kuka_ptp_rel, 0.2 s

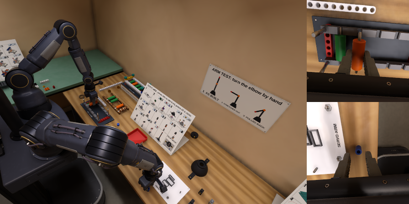R joints 61 49 18 92 -52 34 -100, 360 -513 55, 0 0 -100, -100 -3 0, 30. L joints -5 55 -17 113 -29 13 26, 401 212 69, 0 0 -100, 3 -100 0, 22. Torso joints 576. Base. Camera 84 -747 930, 53 54 -65, 76 -64 10

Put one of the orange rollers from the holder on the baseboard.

L: PTP_REL {A1 0.28, A2 2.59, A3 -0.52, A4 -0.99, A5 -0.02, A6 -1.77, A7 0.25}
L: GRIP(0.4)
